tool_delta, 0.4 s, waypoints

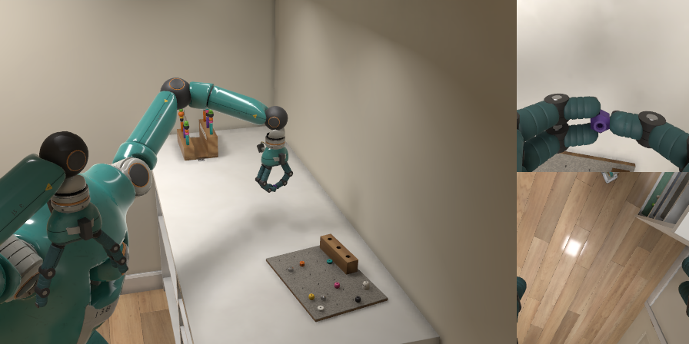R -300 606 845, -1 100 0, 71 0 71, 126, tips 0 -75 146, 12 74 147, -12 74 147. L 53 843 1650, 0 100 -1, 83 0 56, 6, tips 0 13 129, 12 -10 130, -12 -11 130. Base. Camera 1772, 0 43 90, 100 0 0

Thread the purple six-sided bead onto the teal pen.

R500500500500500500500 L499500500500500500494t500498499i500501499m500501499 B496506500
